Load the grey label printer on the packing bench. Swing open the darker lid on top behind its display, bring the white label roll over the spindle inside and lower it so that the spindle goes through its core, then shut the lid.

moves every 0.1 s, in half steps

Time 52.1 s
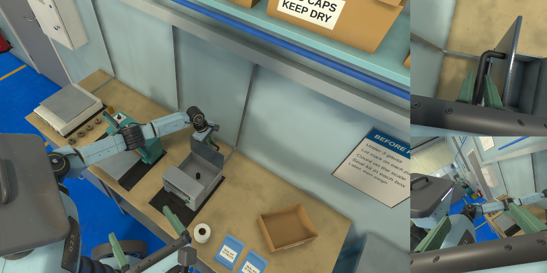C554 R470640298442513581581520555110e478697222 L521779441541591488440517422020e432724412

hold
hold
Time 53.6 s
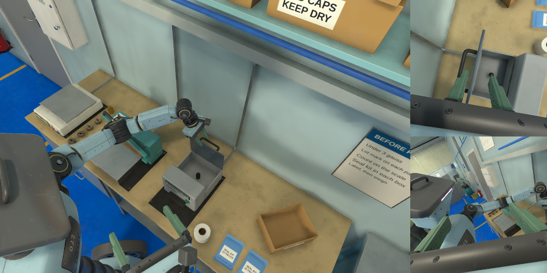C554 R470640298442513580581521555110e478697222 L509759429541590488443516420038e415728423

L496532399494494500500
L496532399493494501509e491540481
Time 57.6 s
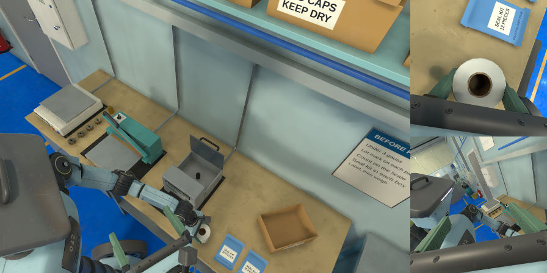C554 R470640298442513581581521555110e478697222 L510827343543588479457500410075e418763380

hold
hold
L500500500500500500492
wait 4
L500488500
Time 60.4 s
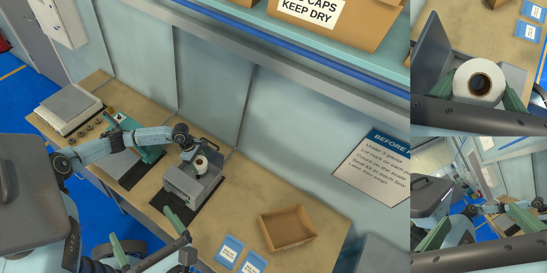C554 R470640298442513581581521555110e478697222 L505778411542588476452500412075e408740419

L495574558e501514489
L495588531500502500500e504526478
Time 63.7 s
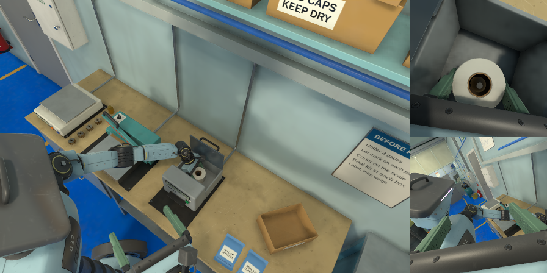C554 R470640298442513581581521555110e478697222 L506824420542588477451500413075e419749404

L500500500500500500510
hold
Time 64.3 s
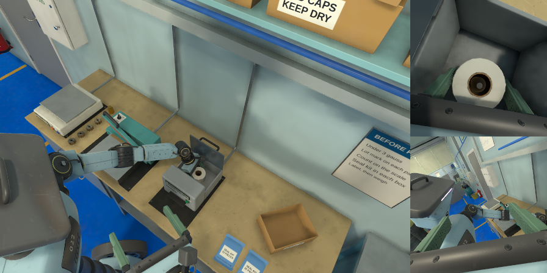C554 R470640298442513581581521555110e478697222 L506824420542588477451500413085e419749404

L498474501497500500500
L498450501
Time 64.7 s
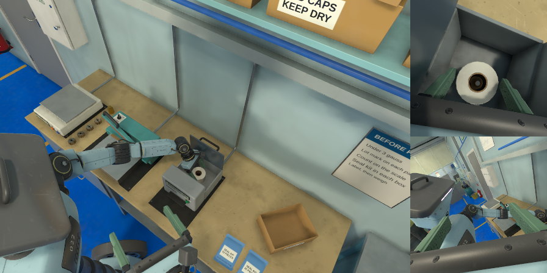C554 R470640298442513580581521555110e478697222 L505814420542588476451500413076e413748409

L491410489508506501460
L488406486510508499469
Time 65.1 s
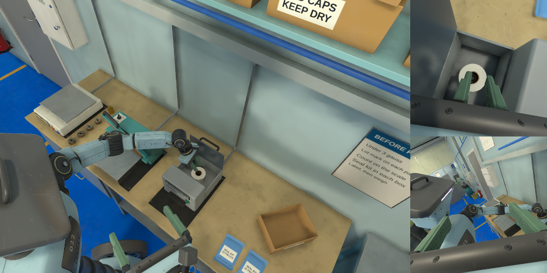C554 R470640298442513580581521555110e478697222 L502794417541589482447507415020e405743418

L492398512510508499500
L496400522506506500500
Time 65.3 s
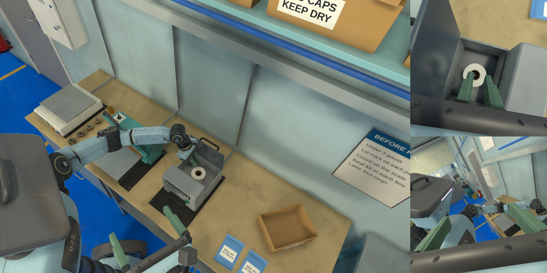C554 R470640298442513580581521555110e478697222 L501783419541590484445511417020e404739421

L497400530506506500500
L497400532507506499500
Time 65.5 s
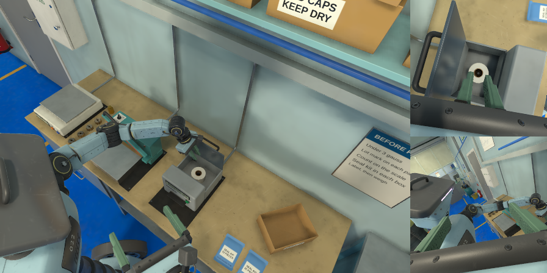C554 R470640298442513580581521555110e478697222 L501772422541590486443513418020e404734424

L501406537507506499500
L517426552506504500500
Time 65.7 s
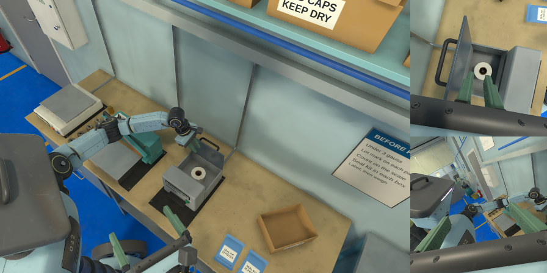C554 R470640298442513581581520555110e478697222 L501762425541590487442515420020e405730426

L533450567
L542488569503502500500
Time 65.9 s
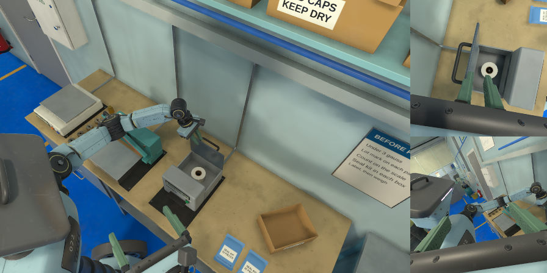C554 R470640298442513581581520555110e478697222 L504756433541591488441516421020e411726426

L543516561
L531522542
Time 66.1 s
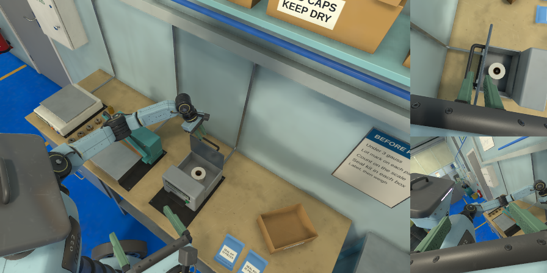C554 R470640298442513581581521555110e478697222 L509757440540591489441517421020e417724424

L520514525500500500500
L511508512
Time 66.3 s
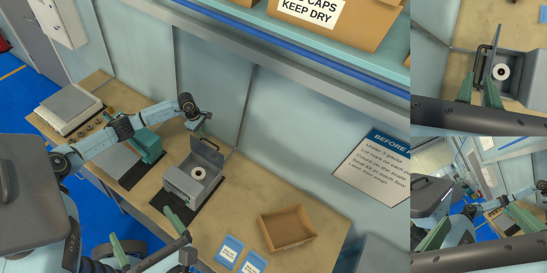C554 R470640298442513581581521555110e478697222 L511759443540591489440516421020e420723422

hold
hold
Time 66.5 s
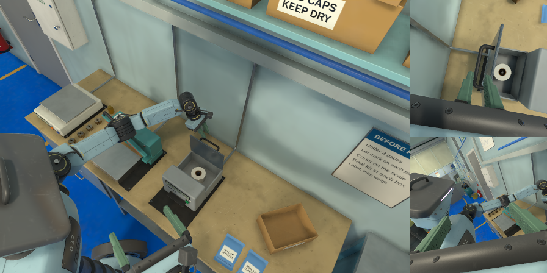C554 R470640298442513581581521555110e478697222 L512759443540591489440517421020e421722422

hold
L504510499
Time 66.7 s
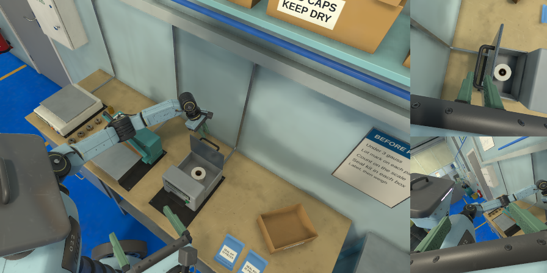C554 R470640298442513581581521555110e478697222 L512759443540591489441517421020e421722422

L510522499
L517538495
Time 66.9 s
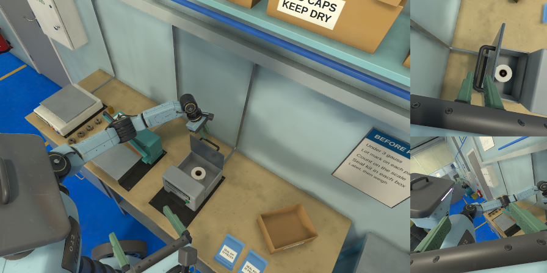C554 R470640298442513581581521555110e478697222 L513762443540591489441517421020e422723421

L523550496
L523556493
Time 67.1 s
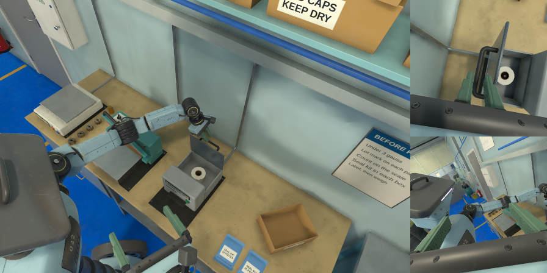C554 R470640298442513581581521555110e478697222 L516768442540591489441517421020e425724419

L523554493
L522544494
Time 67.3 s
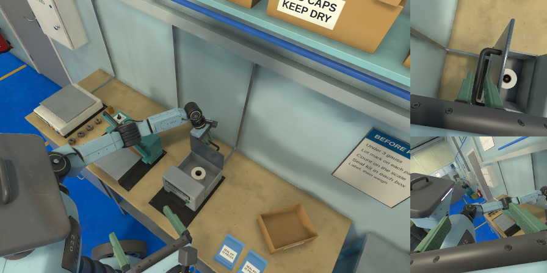C554 R470640298442513581581521555110e478697222 L518774442540591489440517421020e428725416

L517534495
L510524496
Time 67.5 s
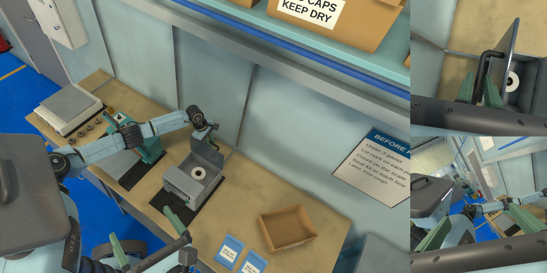C554 R470640298442513581581521555110e478697222 L520777441540591489440517421020e430725414

L504514499
L503506500
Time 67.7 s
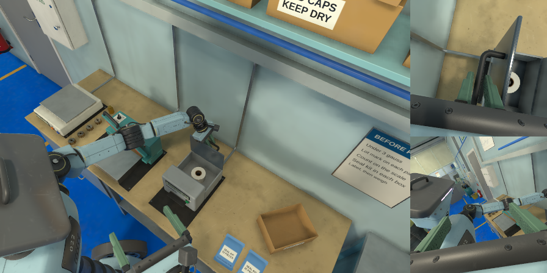C554 R470640298442513581581521555110e478697222 L520778441540591489441517421020e431725413

hold
hold
L500500500500500500480
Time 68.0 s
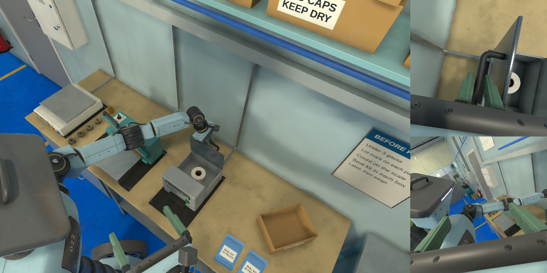C554 R470640298442513581581521555110e478697222 L520779441540591489440517421020e432725413

hold
hold
hold
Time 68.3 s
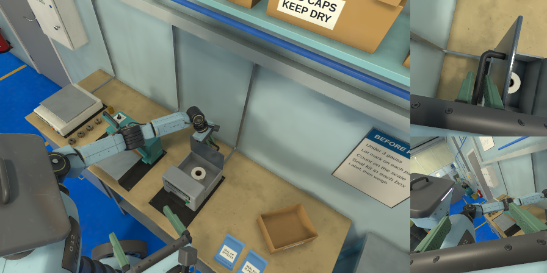C554 R470640298442513581581521555110e478697222 L520779441541591489440517421015e432725413

hold
hold
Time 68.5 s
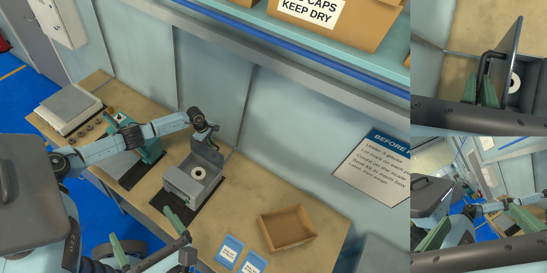C554 R470640298442513581581521555110e478697222 L520779441540591489440517422010e432725413

hold
hold
L492498491
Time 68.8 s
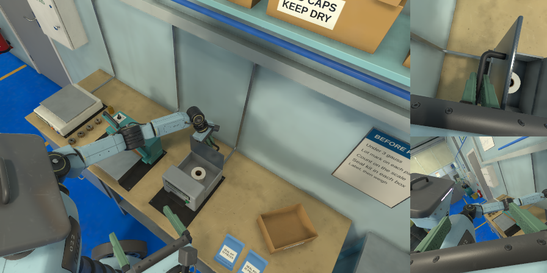C554 R470640298442513581581521555110e478697222 L520779441541591489440517422010e432725413

L483496478497498503500
L467496460493498504500e455536516
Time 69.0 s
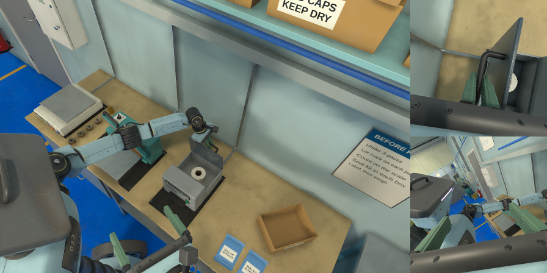C554 R470640298442513580581521555110e478697222 L518778438540591488440516422010e428727415

L455500443491500505500
L449510436490498506500
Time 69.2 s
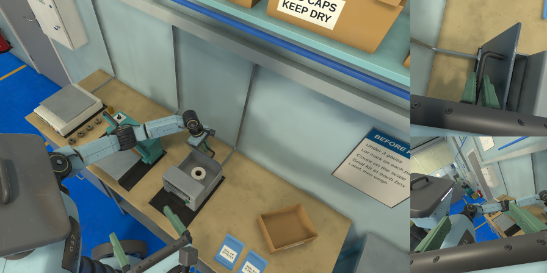C554 R470640298442513580581521555110e478697222 L513778431538591486440514421010e422732417

L447522434490498506500
L449536436488498508500
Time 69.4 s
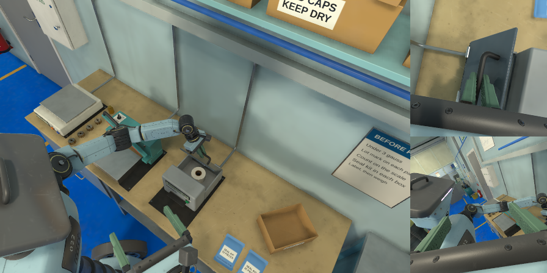C554 R470640298442513580581521555110e478697222 L508781424537592483440510421010e415735418

L451548439489498509500
L457556448491498508500
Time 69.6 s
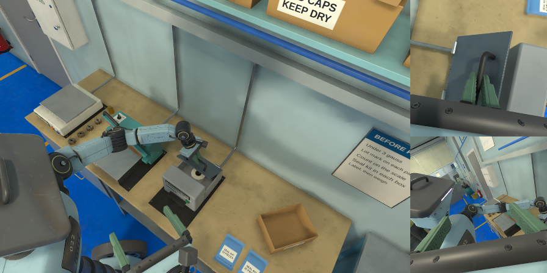C554 R470640298442513580581521555110e478697222 L503786417534592481440506420010e411738419

L463562455491500508500
L471558467492500507500
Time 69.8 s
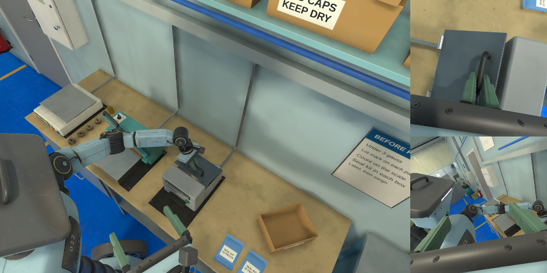C554 R470640298442513580581521555110e478697222 L499793413532592478440502420010e407741418

L477552477494500505500
L485544486
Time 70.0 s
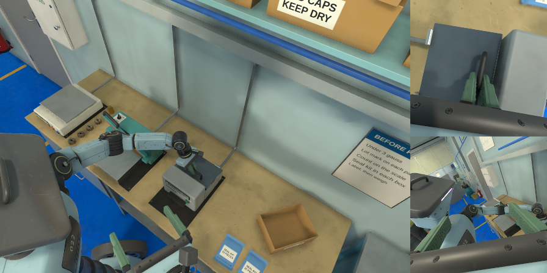C554 R470640298442513581581521555110e478697222 L498798411532592477440500420010e406743417

L489536494
L492532497
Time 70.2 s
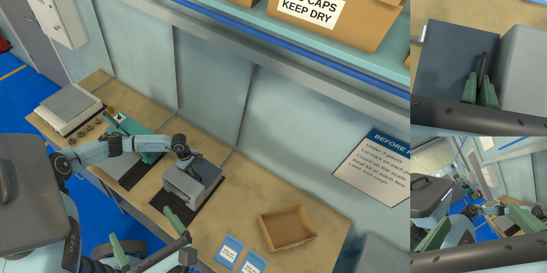C554 R470640298442513581581520555110e478697222 L497801410532592476440500420010e405744416

L494532500
L496532501
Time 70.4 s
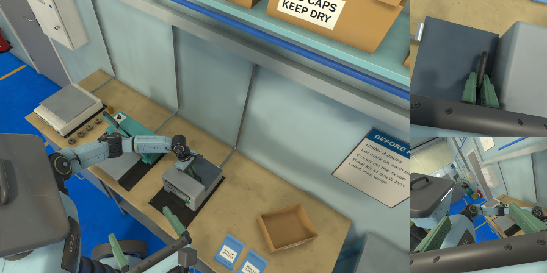C554 R469640297442513581581520555110e478697222 L497802409532592476440500420010e405745416

L496534501
L497532503
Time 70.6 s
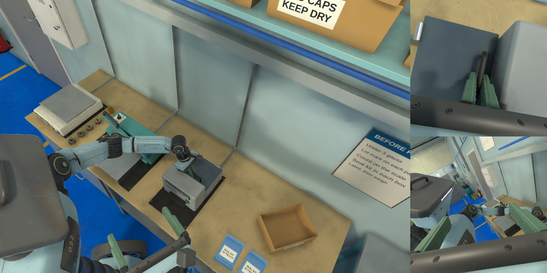C554 R469640297442513581581520555110e478697222 L497802409532592476440500420010e406745415

hold
hold
L497516503
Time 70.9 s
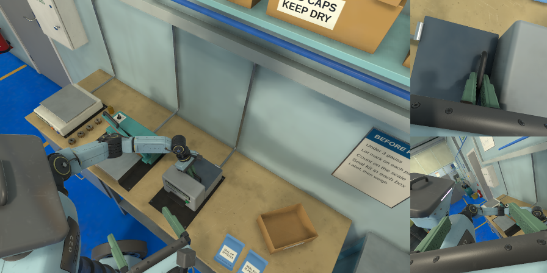C554 R469640297442513581581520555110e478697222 L497802409532592476440500420010e406745416

L497504503500500503510e497504497
L497502503
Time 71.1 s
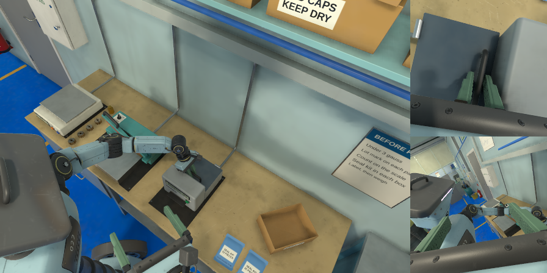C554 R470640298442513581581521555110e478697222 L497803410531592476440499420020e405746415

L500496500
hold
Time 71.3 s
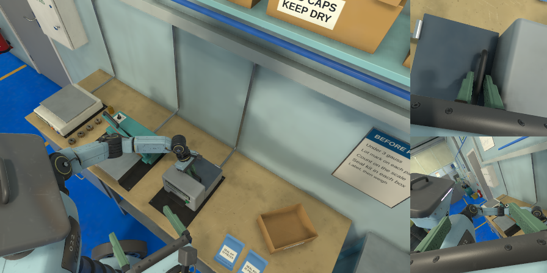C554 R470640298442513580581520555110e478697222 L496802410531592476440500420020e405746415

L500496500
L498490504
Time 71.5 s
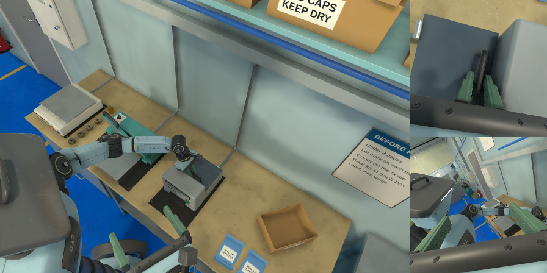C554 R470640298442513581581521555110e478697222 L496802410531592476440499420020e405746415

L492476507
L484454512
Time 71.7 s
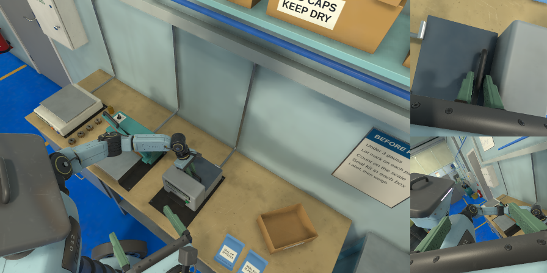C554 R470640298442513580581521555110e478697222 L495799410531592476440500420020e404745417

L479436516
L475426520
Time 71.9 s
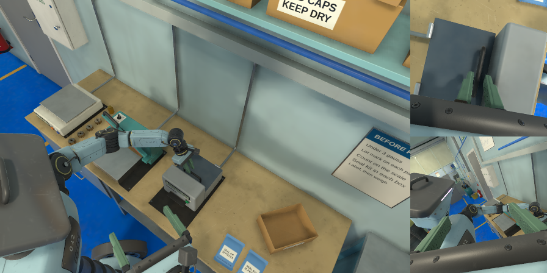C554 R470640298442513581581521555110e478697222 L493791412531592476440500420020e402742420

L473422518502500499517
L469418514503500495500
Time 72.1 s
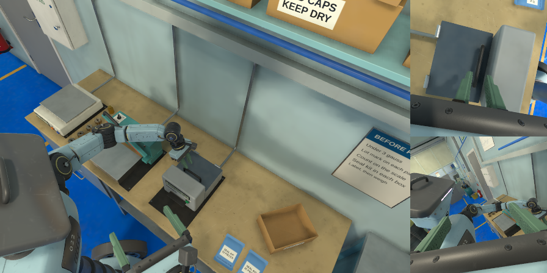C554 R470640298442513580581521555110e478697222 L490782414532592477440501420031e398738423

L464418508505500488540e447466531
L459422499508500482532
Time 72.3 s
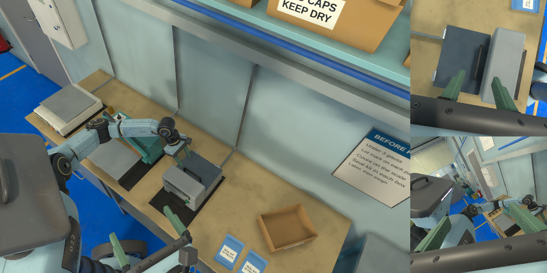C554 R470640298442513580581521555110e478697222 L485774415537590479440506420058e392734427

L455426492510500478540
L457430487511500477534
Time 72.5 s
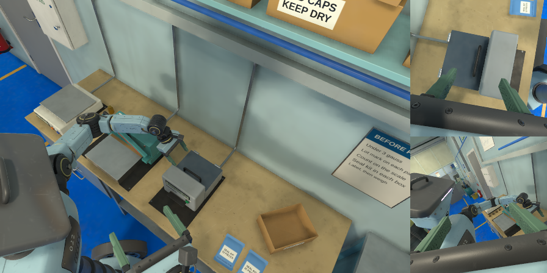C554 R470640298442513580581521555110e478697222 L480766414545588483441515420087e384728430

L461438486511500477530
L472454487510502484500
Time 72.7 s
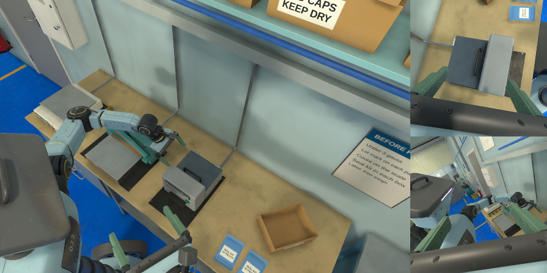C554 R470640298442513580581520555110e478697222 L476759412552584487443523421110e376722433

L482472492506502489500
L493488498
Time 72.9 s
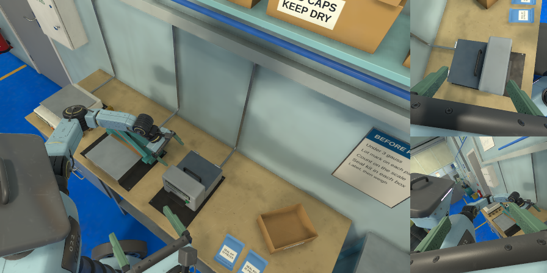C554 R470640298442513580581521555110e478697222 L475757411555583488443526422110e372720433

hold
hold
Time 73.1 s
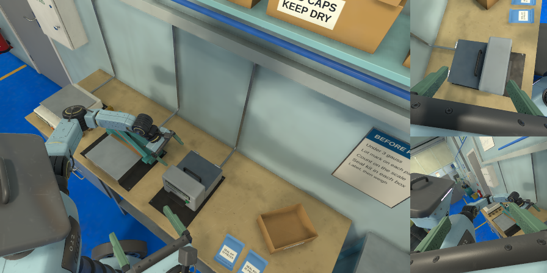C554 R470640298442513580581521555110e478697222 L475757412555583488443526422110e372721433

hold
hold
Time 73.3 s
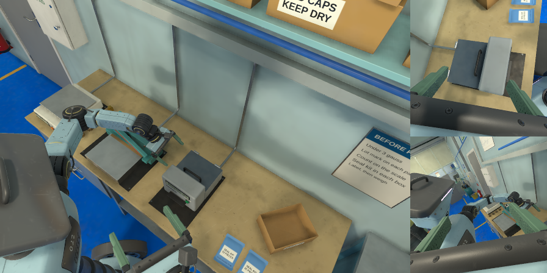C554 R470640298442513580581521555110e478697222 L475757412555583488443526422110e372721433

hold
hold
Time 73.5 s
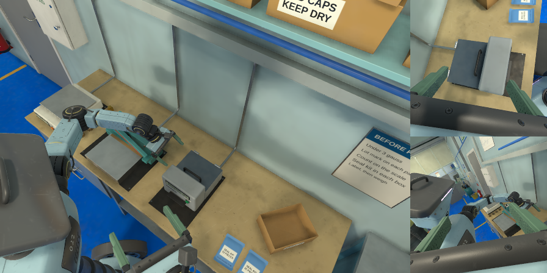C554 R470640298442513580581521555110e478697222 L475757412555583488443526422110e372721433

L500502500
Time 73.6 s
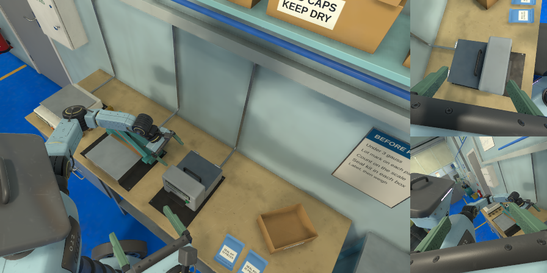C554 R470640298442513580581521555110e478697222 L475757412555583488443526422110e372721433

hold
hold
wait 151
done
